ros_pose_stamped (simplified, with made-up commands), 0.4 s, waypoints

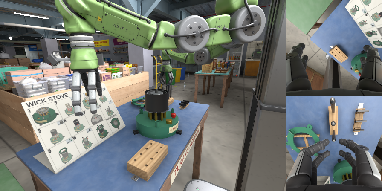R 477 -328 955, -1 0 -100, -100 4 1, 24, tips 18 -20 147, 18 20 147, -18 20 147, -18 -20 146. L 384 470 1058, 0 0 -100, 68 -74 0, 126, tips 18 83 141, 18 -82 142, -18 -82 142, -18 83 142. Base. Camera 39 728 1186, 51 -81 -28, -85 -52 -4
right_pose: {position: {x: 0.4768, y: -0.3278, z: 0.9550}, orientation: {x: 0.693, y: -0.721, z: -0.003, w: 0.001}}
right_gripper: {position: 0.0239}
right_thumb: {thumb_x: 0.0182, thumb_y: -0.0198, thumb_z: 0.1468}
right_index: {index_x: 0.0184, index_y: 0.0201, index_z: 0.1466}
right_middle: {middle_x: -0.0184, middle_y: 0.0199, middle_z: 0.1467}
right_ring: {ring_x: -0.0184, ring_y: -0.0198, ring_z: 0.1464}
left_pose: {position: {x: 0.3843, y: 0.4698, z: 1.0579}, orientation: {x: 0.931, y: 0.364, z: -0.001, w: 0.001}}
left_gripper: {position: 0.1261}
left_thumb: {thumb_x: 0.0181, thumb_y: 0.0827, thumb_z: 0.1414}
left_index: {index_x: 0.0184, index_y: -0.0823, index_z: 0.1417}
left_middle: {middle_x: -0.0184, middle_y: -0.0823, middle_z: 0.1419}
left_ring: {ring_x: -0.0184, ring_y: 0.0828, ring_z: 0.1416}
base: {forward: 0.0000, left: 0.0000, turn_left: 0.000}

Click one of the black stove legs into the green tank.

right_pose: {position: {x: 0.4775, y: -0.3262, z: 0.9276}, orientation: {x: 0.693, y: -0.721, z: -0.001, w: 0.000}}
right_gripper: {position: 0.0238}
right_thumb: {thumb_x: 0.0182, thumb_y: -0.0206, thumb_z: 0.1468}
right_index: {index_x: 0.0184, index_y: 0.0199, index_z: 0.1467}
right_middle: {middle_x: -0.0184, middle_y: 0.0204, middle_z: 0.1470}
right_ring: {ring_x: -0.0184, ring_y: -0.0196, ring_z: 0.1464}
left_pose: {position: {x: 0.3849, y: 0.4713, z: 1.0571}, orientation: {x: 0.931, y: 0.364, z: -0.001, w: 0.002}}
left_thumb: {thumb_x: 0.0180, thumb_y: 0.0827, thumb_z: 0.1415}
left_index: {index_x: 0.0184, index_y: -0.0831, index_z: 0.1417}
left_middle: {middle_x: -0.0184, middle_y: -0.0824, middle_z: 0.1419}
left_ring: {ring_x: -0.0184, ring_y: 0.0829, ring_z: 0.1415}
base: {forward: 0.0000, left: 0.0001, turn_left: 0.000}
